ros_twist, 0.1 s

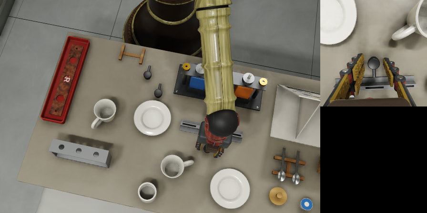R 630 546 29, 0 0 -100, 37 -93 0, 44. Camera 965 582 1221, -29 -19 -94, -57 82 0

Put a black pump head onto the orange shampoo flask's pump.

twist: {linear: {x: 0.000, y: 0.000, z: 0.000}, angular: {x: -0.02, y: 0.02, z: 0.00}}
gripper: {position: 0.021}
